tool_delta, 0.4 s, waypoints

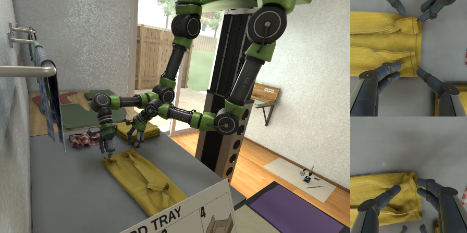R -260 505 742, 0 100 -1, -67 0 74, 32, tips 0 -25 146, 12 24 147, -12 24 147. L -164 505 833, -23 94 -27, -67 5 74, 32, tips 0 25 146, 12 -24 146, -12 -24 146. Base. Camera 1382, 4 36 93, 99 -12 0

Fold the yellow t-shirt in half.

R496495535499499500499t500500500i500500500m500500500 L484499530500499501501t500500500i500500500m500500500 B500500500
